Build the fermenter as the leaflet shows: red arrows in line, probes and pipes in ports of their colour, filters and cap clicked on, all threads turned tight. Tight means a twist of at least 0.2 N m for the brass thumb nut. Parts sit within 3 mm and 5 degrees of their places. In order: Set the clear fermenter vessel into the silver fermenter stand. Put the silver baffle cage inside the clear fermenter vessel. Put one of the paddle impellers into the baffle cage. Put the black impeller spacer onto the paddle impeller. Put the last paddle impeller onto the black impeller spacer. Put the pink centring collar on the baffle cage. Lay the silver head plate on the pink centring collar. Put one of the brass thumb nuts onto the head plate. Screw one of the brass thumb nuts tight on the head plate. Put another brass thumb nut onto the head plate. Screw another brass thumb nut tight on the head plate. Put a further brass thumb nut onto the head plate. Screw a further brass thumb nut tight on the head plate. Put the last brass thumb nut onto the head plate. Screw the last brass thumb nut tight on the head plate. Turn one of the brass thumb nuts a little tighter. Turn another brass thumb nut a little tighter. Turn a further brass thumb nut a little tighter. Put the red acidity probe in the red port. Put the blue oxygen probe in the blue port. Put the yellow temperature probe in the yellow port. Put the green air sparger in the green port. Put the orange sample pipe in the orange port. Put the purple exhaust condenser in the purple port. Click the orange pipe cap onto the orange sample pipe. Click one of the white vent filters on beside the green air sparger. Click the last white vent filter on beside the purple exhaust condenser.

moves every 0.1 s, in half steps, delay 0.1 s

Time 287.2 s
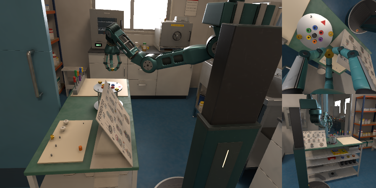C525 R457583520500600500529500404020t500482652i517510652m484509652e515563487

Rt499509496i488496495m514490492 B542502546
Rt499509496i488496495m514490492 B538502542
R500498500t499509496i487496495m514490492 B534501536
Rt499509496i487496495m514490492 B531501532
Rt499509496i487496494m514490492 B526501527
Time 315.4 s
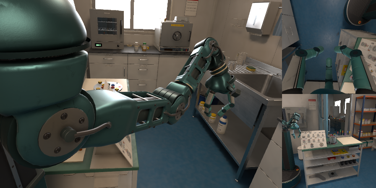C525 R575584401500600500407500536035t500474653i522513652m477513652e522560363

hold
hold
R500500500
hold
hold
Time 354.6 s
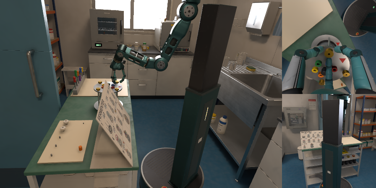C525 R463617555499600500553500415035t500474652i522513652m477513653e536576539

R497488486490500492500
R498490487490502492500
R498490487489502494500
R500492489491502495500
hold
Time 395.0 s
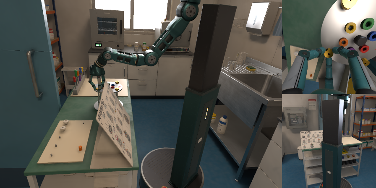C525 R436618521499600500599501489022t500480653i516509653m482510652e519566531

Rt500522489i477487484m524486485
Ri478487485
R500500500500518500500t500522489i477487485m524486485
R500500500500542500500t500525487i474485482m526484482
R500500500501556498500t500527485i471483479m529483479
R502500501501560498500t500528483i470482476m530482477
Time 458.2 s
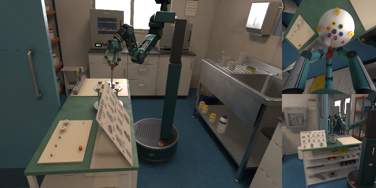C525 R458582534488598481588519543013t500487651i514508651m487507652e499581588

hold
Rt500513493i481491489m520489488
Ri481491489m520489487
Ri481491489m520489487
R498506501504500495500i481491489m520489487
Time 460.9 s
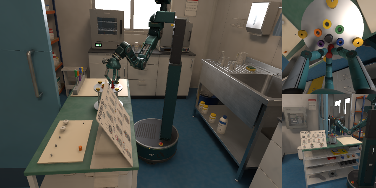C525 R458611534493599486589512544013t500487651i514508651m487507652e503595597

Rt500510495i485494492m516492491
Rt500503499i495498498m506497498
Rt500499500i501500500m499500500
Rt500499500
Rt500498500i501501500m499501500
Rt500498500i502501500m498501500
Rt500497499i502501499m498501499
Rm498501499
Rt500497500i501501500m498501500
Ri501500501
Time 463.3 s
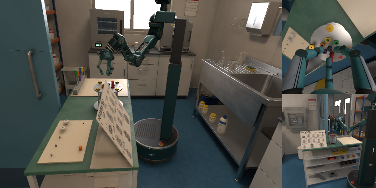C525 R443600545492599488593511534032t500476652i521512653m479512652e494589597

R416510580503520501500
R417508581502520499500
R418510583502520499500
R419510585502520499500
R421510588503520501500
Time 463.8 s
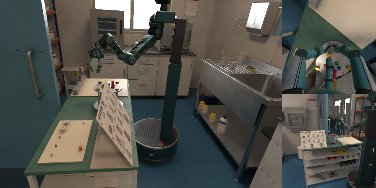C525 R419603568491599491598510516032t500476652i521512653m479512652e480589609

R424508589503518501500
R425508588502518499500
R426508589502518499500
R429508593502518499500
R431510596502518499500
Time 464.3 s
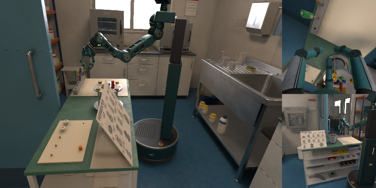C525 R400605591492600495600508500032t500476652i521512653m479512652e470587621

R432508595503520501500
R433508597503518501500
R436508597502518499500
R438508601502518499500
R441508601502518499500
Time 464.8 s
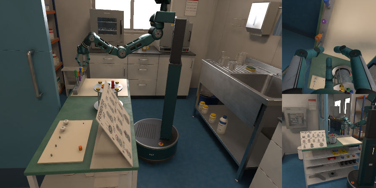C525 R385607614492600497599507486032t500476652i521512653m479512652e463582630

R444510602500516500500
R447516600500516500500
R453524594502514499500
R465528572503510501500
R477530546501508502500
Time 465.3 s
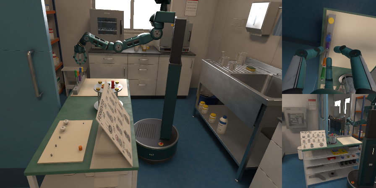C525 R370612640494600499596505472032t500476652i521512653m479512652e455571644

R490520518
R497508507
hold
R500500500
hold
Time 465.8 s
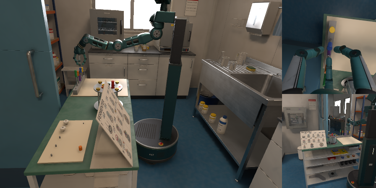C525 R369615643493600499595506470032t500476652i521512653m479512652e454571646

R500502500
R502514499
R502528499
R502534499
R500532500
R500532500
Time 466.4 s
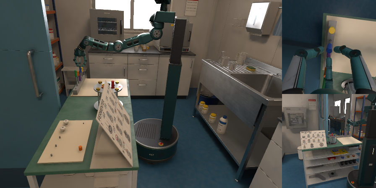C525 R369620643493600499595506470032t500476652i521512653m479512652e455572646

R500532500
R500522500
hold
hold
hold
hold
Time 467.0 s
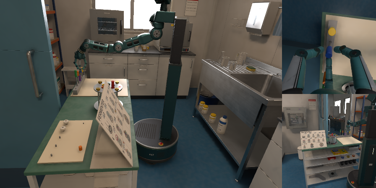C525 R369625643493600499595506470032t500476652i521512653m479512652e455574646

Rt500502500i497498500m502499500
Rt500504500i495497500m504498500
Rt500504500
Rt500504500i495497500m504498500
Rt500504500i495497500m504498500
Rt500504500i495497500m504498500
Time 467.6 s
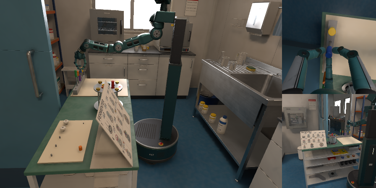C525 R369625643493600499595506470020t500481652i515509653m483510652e455574646

Rt500504500i495497499m504498500
Rt500504500i497498499m504498500
Rt500505498i492496496m507496497
Rt500510494i485491491m514492491
R500496500t500515491i479488486m520488486
R500478500
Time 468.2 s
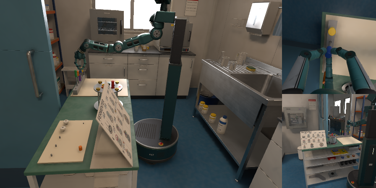C525 R369625643493600499595506470014t500484652i512507653m486508652e455574646

R500456500m518489488
R500438500i481489488
R503430498
R509418487500498500500
R513408473500494500500
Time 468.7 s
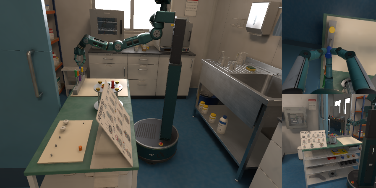C525 R370612642493600499595506470013t500485651i511507652m487508652e454570645

R523404457500492500500
R532410442499488498500
R543438423501484497500
R552468410502482499500
R561486402502480499500
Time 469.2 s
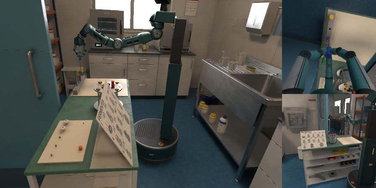C525 R377592628493600499598506480013t500485651i511507652m487508652e455569636

R564484403499480498500
R565482404499480498500
R566482406499480498500
R570482408501478497500
R570480408501478497500
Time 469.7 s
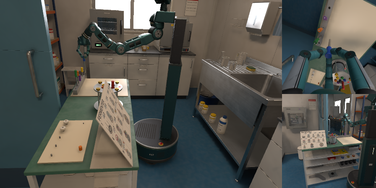C525 R394588603493600498600507497013t500485651i511507652m487508652e462575623

R571480410499478498500
R575480412499478498500
R579480415500476500500
R580480416502476499500
R581480418501476497500
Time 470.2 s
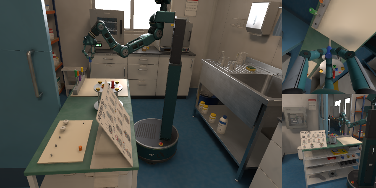C525 R411584583494600497599506515013t500485651i511507652m487508652e469576612

R581478418499476498500
R583478421499476498500
R585478425500476500500
R586476427494476506500
R590478429489476509500
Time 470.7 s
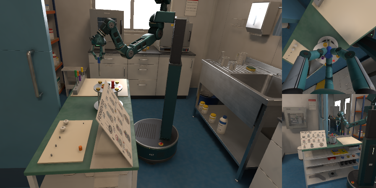C525 R434578561495600496592506538013t500485651i511507652m487508652e481575597

R592486432489476509500
R590494436492476505500
R572512449500482500500
R549528464506488494500
R524534482511494491500
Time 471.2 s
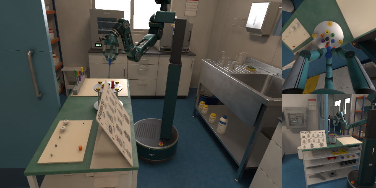C525 R455577545491599489583513554013t500485651i511507652m487508652e494579590

R506526494511498491500
R498514501507500493500
hold
hold
hold
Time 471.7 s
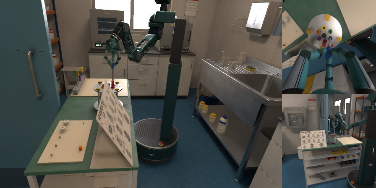C525 R457582544497600495583505556013t500485651i511507652m487508652e494578590

R500510500
R498522501
R499524503
R499518503
R501514502
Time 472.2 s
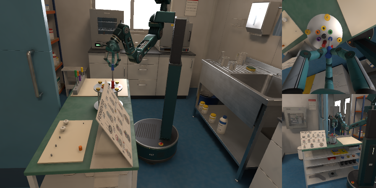C525 R457585544497600495583505556013t500485651i511507652m487508652e494582591

R500512500
hold
R500504500
hold
hold
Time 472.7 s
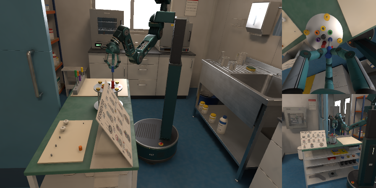C525 R457588544497600495583505556013t500485651i511507652m487508652e495583592

hold
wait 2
R500518500
R500540500
R501558502
R500564500
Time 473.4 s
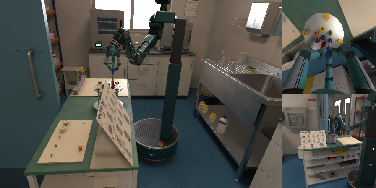C525 R457593544497600495583505556013t500485651i511507652m487508652e496585593

R500570500
R501570502
R501558502
R500542500t500514493i482489488m518488488
R500522500
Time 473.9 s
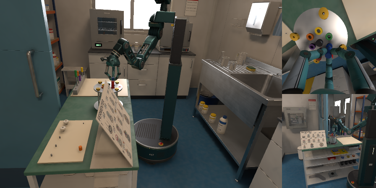C525 R457610544497600495583505556013t500485651i511507652m487508652e500596599

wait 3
Rt500507497i490494495m510494495
Rt500499500i499500500m501500500
Ri501500500m499500500
Rt500499500i501501500m499501500
Rt500499499i502501499m499501499
Rt500498500i502501500m498501500
Rt500497500i502501500m498501500
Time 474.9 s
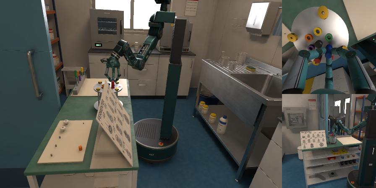C525 R457611544497600495583505556018t500482652i514508652m484509652e500597600

Rt500498500i502501500
Rt500499500i504502500
Rm499501500
hold
Rt500499501
hold
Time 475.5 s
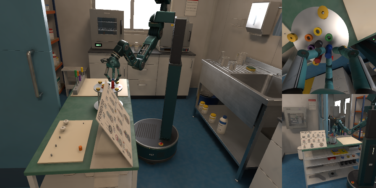C525 R457611544497600495583505556025t500479652i518510652m482510652e500597600

R500488500t500496500i503502500m497502500
R500466500t500497500
R488446507500502500500
R471434521500506500500
R447448540500514500500
R428480555500518500500
